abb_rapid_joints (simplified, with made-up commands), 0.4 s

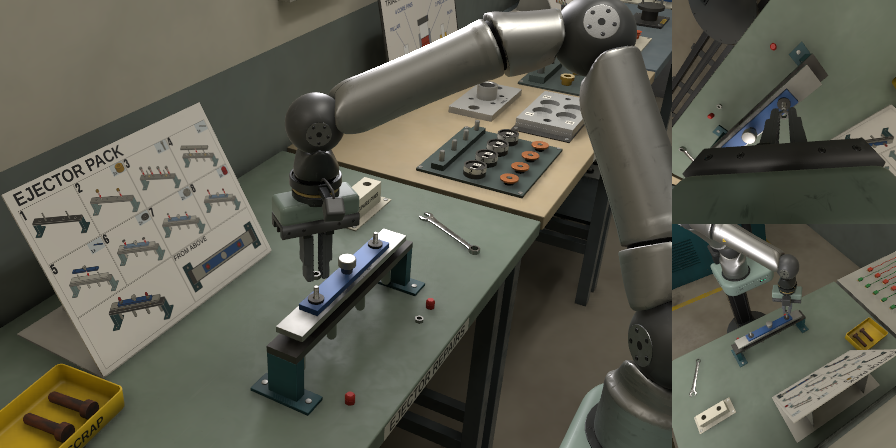R joints 47 39 73 105 -41 68 -103, 515 47 173, 0 0 -100, 61 80 0, 12. Torso joints 516. Camera 11 841 795, 44 -74 -50, -86 -52 1
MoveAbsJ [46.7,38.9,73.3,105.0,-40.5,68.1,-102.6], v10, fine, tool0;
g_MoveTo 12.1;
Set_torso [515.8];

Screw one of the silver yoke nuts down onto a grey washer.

MoveAbsJ [45.9,39.8,71.9,106.1,-41.7,66.4,-101.9], v40, fine, tool0;
g_MoveTo 0.0;
